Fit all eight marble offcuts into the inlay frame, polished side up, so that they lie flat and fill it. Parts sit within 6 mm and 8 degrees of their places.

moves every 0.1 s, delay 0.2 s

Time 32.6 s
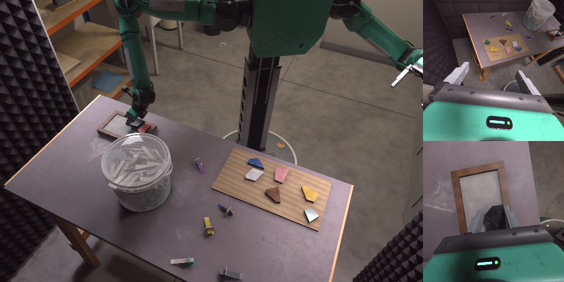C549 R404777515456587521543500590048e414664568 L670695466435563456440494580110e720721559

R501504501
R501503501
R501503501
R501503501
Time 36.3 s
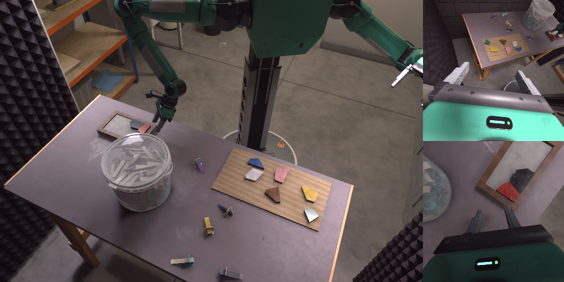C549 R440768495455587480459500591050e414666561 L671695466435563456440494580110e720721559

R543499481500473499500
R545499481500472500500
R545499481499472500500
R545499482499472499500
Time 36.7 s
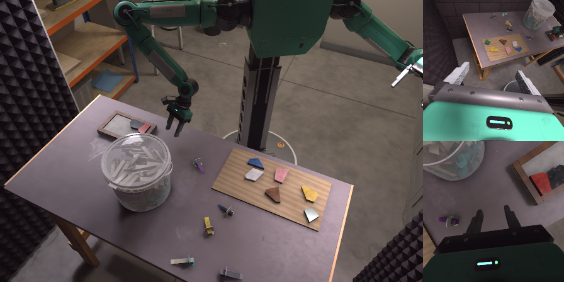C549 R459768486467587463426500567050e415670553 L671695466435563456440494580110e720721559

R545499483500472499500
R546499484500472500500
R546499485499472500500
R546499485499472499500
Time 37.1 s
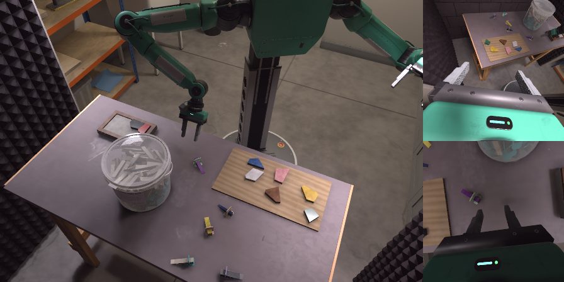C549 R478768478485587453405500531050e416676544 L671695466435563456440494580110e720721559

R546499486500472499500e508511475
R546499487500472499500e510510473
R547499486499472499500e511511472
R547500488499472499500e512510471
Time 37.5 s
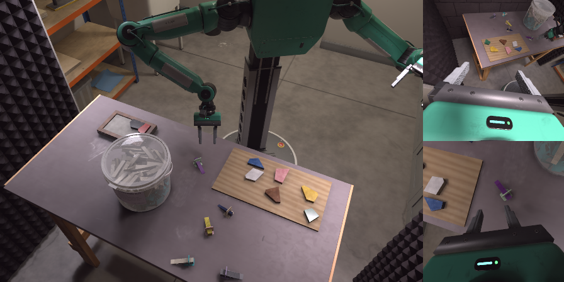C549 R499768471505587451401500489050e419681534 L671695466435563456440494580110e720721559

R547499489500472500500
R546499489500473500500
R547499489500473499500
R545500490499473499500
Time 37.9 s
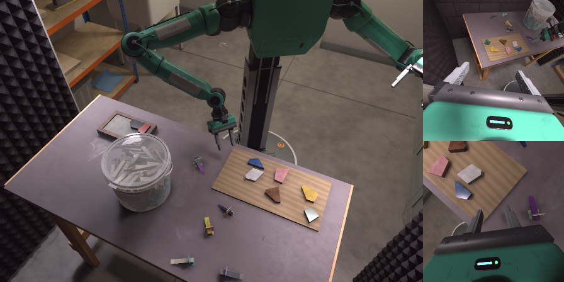C549 R519768466525587457413500450050e426685521 L671695466435563456440494580110e720721559

R543501491499474499500e522502465
R538502493500477499500
R534502494500480500500
R528504495500483500500
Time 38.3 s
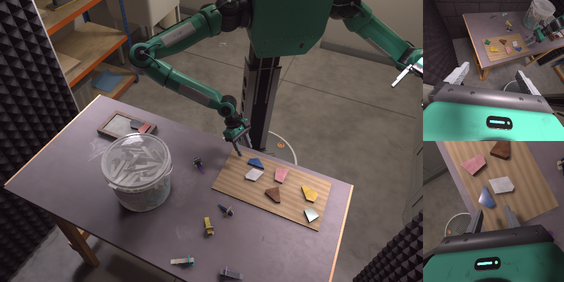C549 R537769461539587469438500421050e435687507 L671695466435563456440494580110e720721559

R523505496499486499500
R515507498500489499500
R509508499500492500500
R504507500
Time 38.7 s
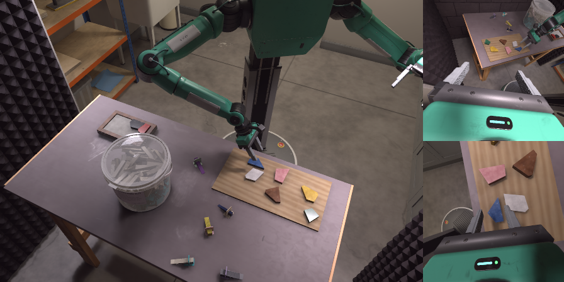C549 R548772459545587479457500410050e442688499 L671695466435563456440494580110e720721559

R501506501500498500500
hold
hold
hold
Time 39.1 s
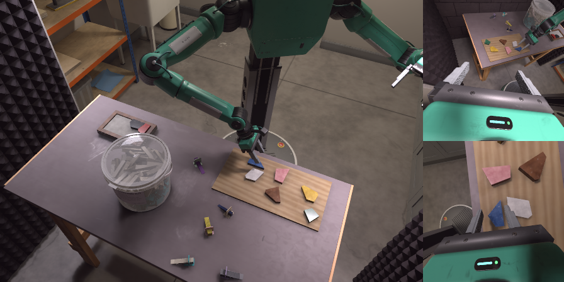C549 R549775459546587481461500408050e443689497 L671695466435563456440494580110e720721559

hold
hold
R499500501
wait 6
R499504502
R498510503500501500500e503503498
R498516503e504507498
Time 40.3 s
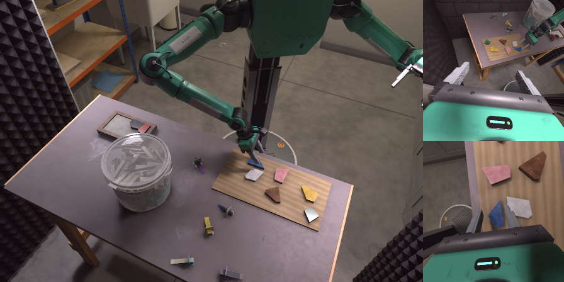C549 R549775459546587481461500408050e443689497 L671695466435563456440494580110e720721559

R499517502e505510498
R500514501499500500500e504508498
R500509501e503504498
R500504501
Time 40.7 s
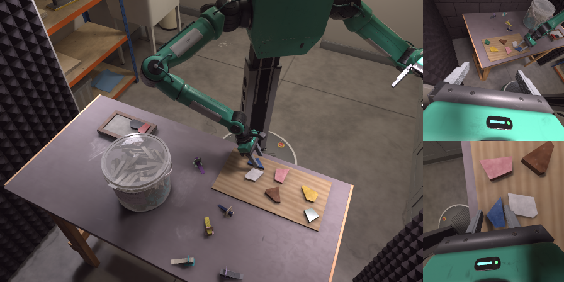C549 R548782459546587480460500408050e445692497 L671695466435563456440494580110e720721559

hold
hold
R499499501500500500496
hold
hold
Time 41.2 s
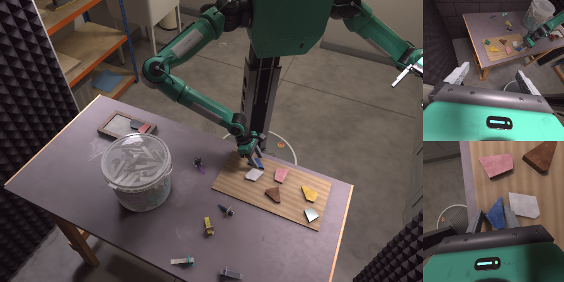C549 R548784459546587480460500408050e445693496 L671695466435563456440494580110e720721559

R500499501500500500496
hold
R500499501500500500496
hold
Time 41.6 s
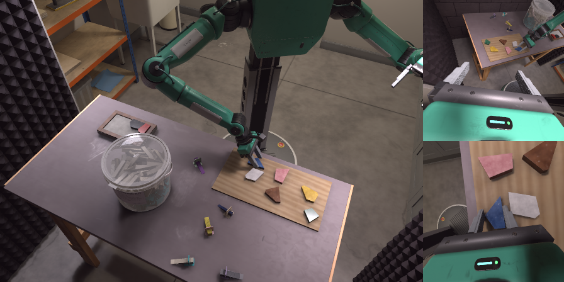C549 R548784459546587480460500408043e445693496 L671695466435563456440494580110e720721559

hold
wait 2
R499489501
R498479501500502500500
R491473503500508500500
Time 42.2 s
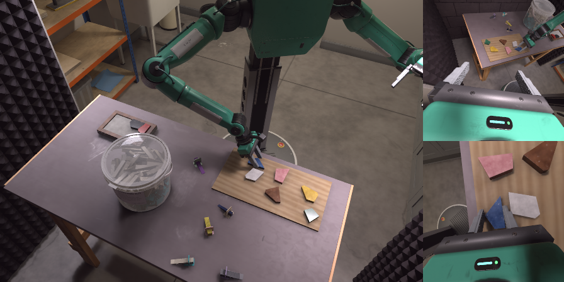C549 R548782459546587480460500408042e445692497 L671695466435563456440494580110e720721559

R481473506500516500500
R466477509500523500500
R454483512500526500500e470492537
R449489514500528500500e471490539
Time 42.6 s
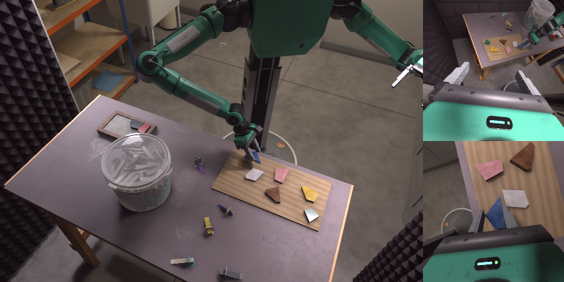C549 R540771461540587471441500419042e436689505 L671695466435562456440494580110e720721559

R448494514500528500500
R448498514500528500500
R448499514500528500500
R449499515500528501500
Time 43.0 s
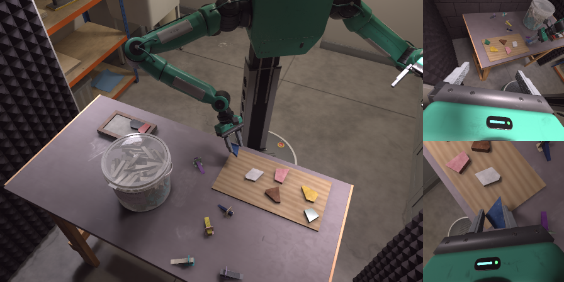C549 R518768467526586457414500450042e424685523 L671695466435563456440494580110e720721559

R449499516500528501500
R449500516500529500500
R449500517500529500500
R449500517501528501500
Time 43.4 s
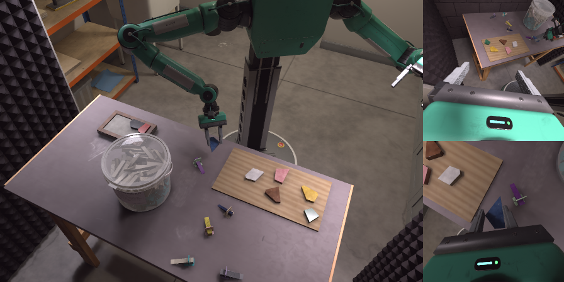C549 R496768473506586450401501490042e418680538 L671695466435563456440494580110e720721559

R449499518501528501500
R450499519500528500500
R450499520500528500500
R450499520500528501500
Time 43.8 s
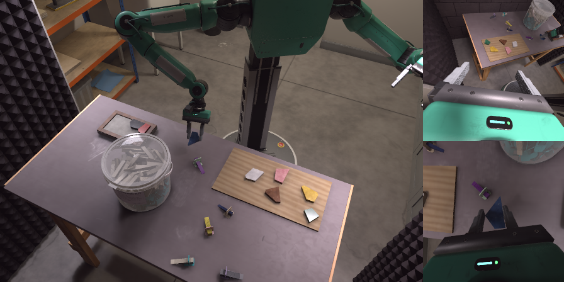C549 R474768481485586452405501532042e415673550 L671695466435563456440494580110e720721559

R450499521500528501500e498489521
R451500522500528500500e498490524
R452499522500528500500
R451499524501528501500
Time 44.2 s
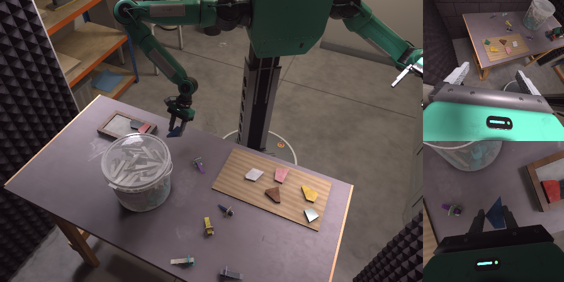C549 R452768489467586462426501567042e414667560 L671695466435563456440494580110e720721559

R451499525501528501500
R452499525500529500500
R453499525500528500500
R453499525500528501500
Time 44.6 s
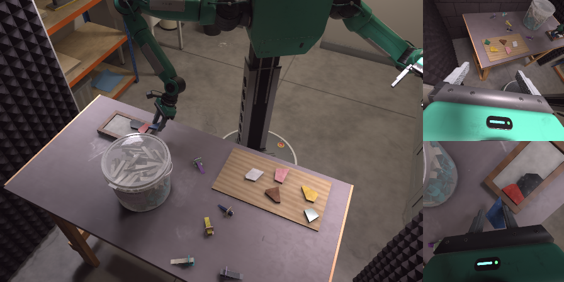C549 R431768499454587480461501592042e414662569 L671695466435563456440494580110e720721559

R454499526500528501500
R456500525500526500500
R458500523500525500500e501498511
R463501521501523500500e500502508
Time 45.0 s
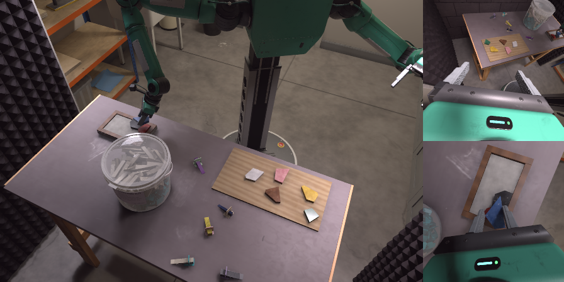C549 R411769510450586499501501600042e415658575 L670695466435563456440494580110e720721559

R467502520501520500500
R472504517500517501500
R478505514500514501500
R485506510500511500500
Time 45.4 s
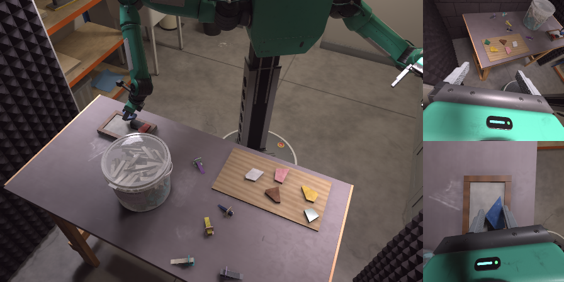C549 R396770518452586515531501595042e415659577 L670695466435563456440494580110e720721559

R490507507500508500500
R495507504500505500500
R499505502
R501502501
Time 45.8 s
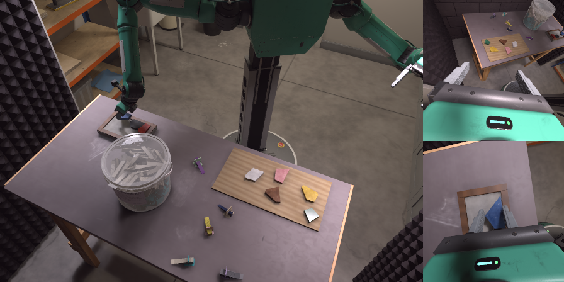C549 R391774521455586521543500590042e415660575 L670695466435563456440494580110e720721559

hold
hold
hold
hold
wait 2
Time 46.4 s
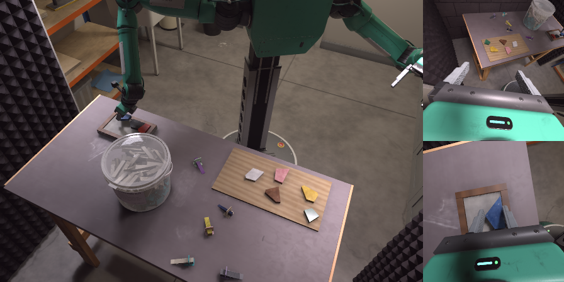C549 R391775521455586521543500590042e415660574 L670695466435563456440494580110e720721559

hold
R501499501
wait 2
R501500501
R502502502499500501500
R502503502
R501504502
R500504501
R501504501
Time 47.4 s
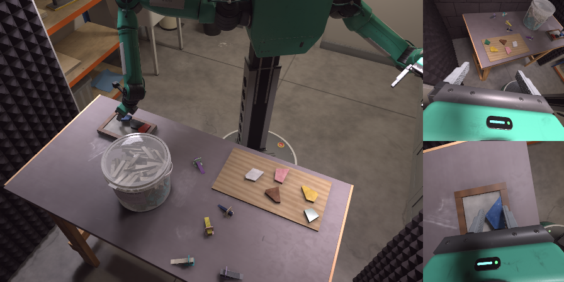C549 R392776521454586521543501590042e415661573 L670695466435563456440494580110e720721559

R501504501
R501504501
R501503501
R500503501
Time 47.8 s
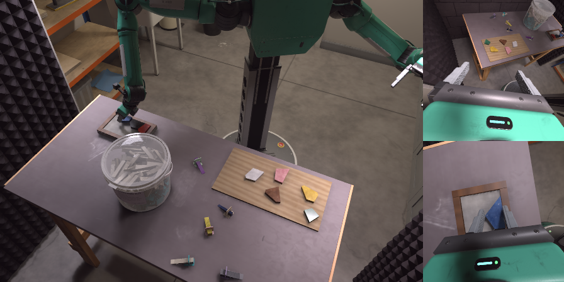C549 R392778521454586521543501590042e414661571 L670695466435563456440494580110e720721559

R500502501
hold
hold
R501499501500500500510
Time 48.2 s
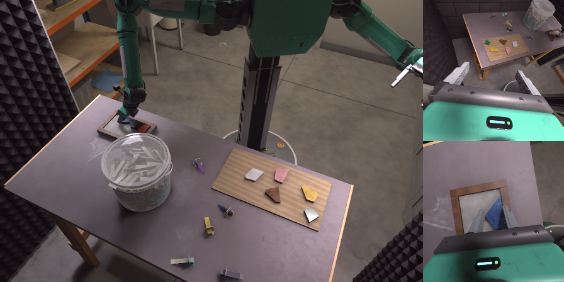C549 R392780521454586521543501590042e414662571 L670695466435563456440494580110e720721559

R501499501500500500506
hold
hold
hold
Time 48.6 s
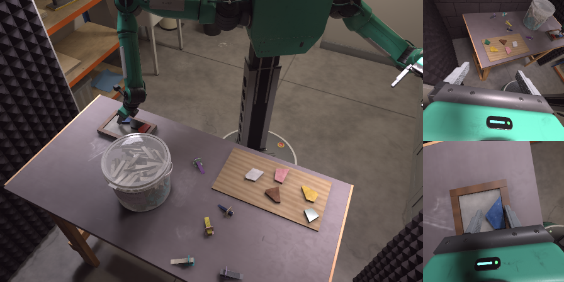C549 R392780521454586521543501590048e414662570 L670695466435563456440494580110e720721559

hold
R501490501500498500500
R503481500500496500500
R511477495500490500500
R522478488500483500500
